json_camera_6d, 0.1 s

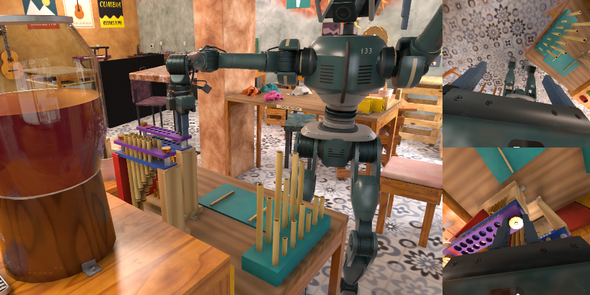R -122 -50 1059, 2 94 34, 50 29 -82, 25. L 494 -288 770, 2 94 34, -96 -8 28, 110. Base. Camera 615, -2 -94 -34
{"right": {"position": [-0.122, -0.050, 1.059], "rotation": [0.867, -0.186, 0.462, 0.497, 0.289, -0.818], "gripper": 0.025}, "left": {"position": [0.494, -0.288, 0.770], "rotation": [-0.293, 0.331, -0.897, -0.956, -0.078, 0.284], "gripper": 0.110}, "base": [0.000, 0.000, 0.000]}

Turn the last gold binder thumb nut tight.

{"right": {"position": [-0.122, -0.051, 1.059], "rotation": [0.999, -0.031, 0.023, 0.032, 0.344, -0.938], "gripper": 0.020}, "left": {"position": [0.494, -0.288, 0.771], "rotation": [-0.293, 0.331, -0.897, -0.956, -0.078, 0.284], "gripper": 0.110}, "base": [0.000, 0.000, 0.000]}
